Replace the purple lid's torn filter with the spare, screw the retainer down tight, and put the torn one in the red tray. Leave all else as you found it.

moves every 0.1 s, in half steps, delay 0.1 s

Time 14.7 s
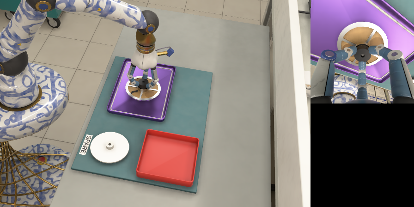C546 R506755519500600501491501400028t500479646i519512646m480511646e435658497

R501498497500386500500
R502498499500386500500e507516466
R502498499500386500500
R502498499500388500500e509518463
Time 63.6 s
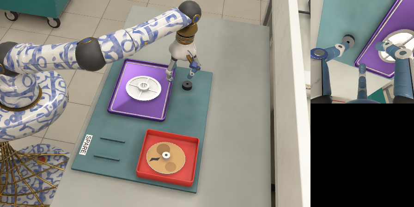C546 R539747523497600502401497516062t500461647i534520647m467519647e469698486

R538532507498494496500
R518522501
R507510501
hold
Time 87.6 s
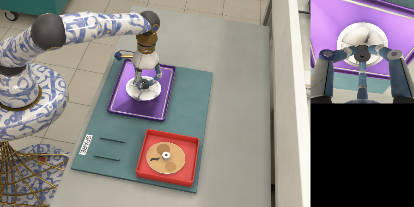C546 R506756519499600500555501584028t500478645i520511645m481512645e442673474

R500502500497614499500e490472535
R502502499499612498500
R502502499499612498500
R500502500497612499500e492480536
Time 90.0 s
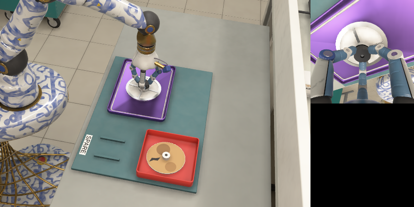C546 R506756519500600500407499465028t500478645i519510645m481512645e435657505

R499508503500522500500e500498544
R499506503498524501500e499498551
R499506503498522501500i465487477m528476478e500500548
R500506500501514502500
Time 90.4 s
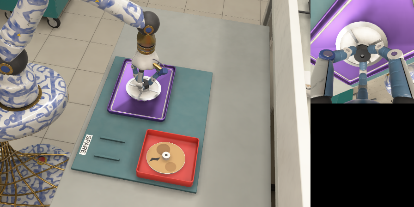C546 R506756519500600500402499481028t500478645i520509645m482513645e434656513

hold
hold
R499506503498500501500i464489477m527475478
hold
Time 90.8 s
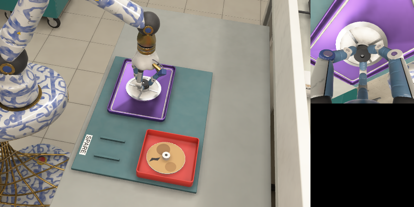C546 R506756519499600500401499485028t500478645i520509645m482513645e434656516

hold
R499502503t500519490i473488484m523483485
R499500503t500507497i489497496m508493496
R499496503t500499500i500500501m500500501
R500488500t500499500i500501500m499500500
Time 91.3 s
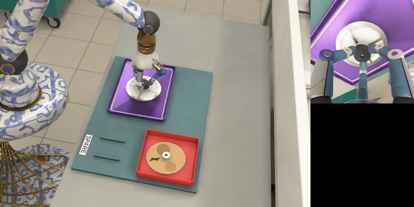C546 R506756519499600500401499485030t500478645i521509646m482514645e434656516

R500472500t500499500i500501500m498500500
R500454500501498497500t500498500i500501499m498501499
R498436501501488488500t500494500i505503500m495502500
R497424499500480476500t500487501i511507500m489505501
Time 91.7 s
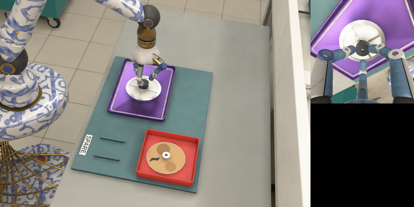C546 R507749519501600500401501483034t500475645i522511646m479515645e432655516

R497418499499478463500t500483501i515510501m484507501
R502416499497480455500t500480501i517511501m482509501
R504416500498484452500t500480501i517511501m481510501
R505414502499488450500t500481500i517511500m482510500
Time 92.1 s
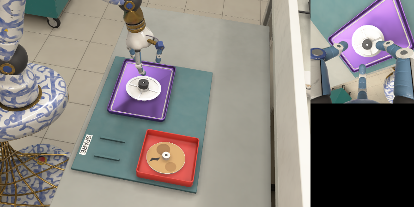C546 R508731519528596501409527469072t500455647i538521647m463522647e414649515

R507416501497490451500t500486500i514509500m486508500
R507418501497490449500
R507428501497492449500t500496500m496502500
R506440499497494451500
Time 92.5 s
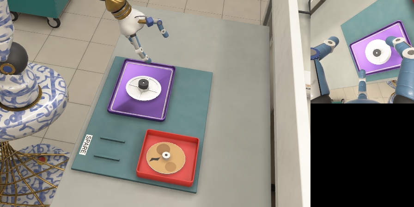C546 R510713519561579503428557461108t500438647i554531647m447531647e394647514

R504456500497496460500
R504468500497496469500
R502482499498498481500
R500494500
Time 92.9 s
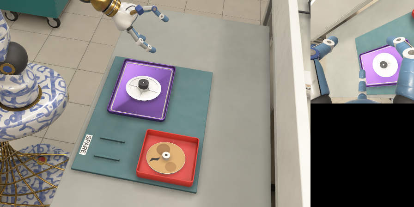C546 R511704519580560503447573458109t500437647i555531647m446532647e382648513

hold
hold
hold
hold
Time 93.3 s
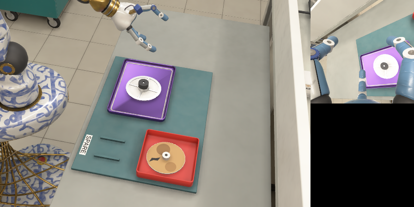C546 R511703519581559503448574458109t500437647i555531647m446532647e381648513

hold
hold
hold
hold
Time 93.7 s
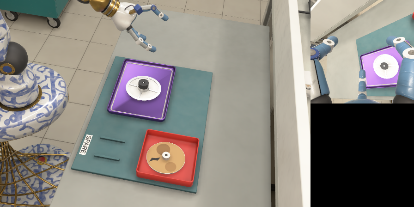C546 R511703519581559503448574458109t500437647i555531647m446532647e381648513

hold
hold
hold
hold
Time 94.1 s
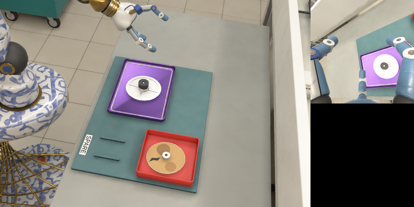C546 R511703519581559503448574458109t500437647i555531647m446532647e381648513

done
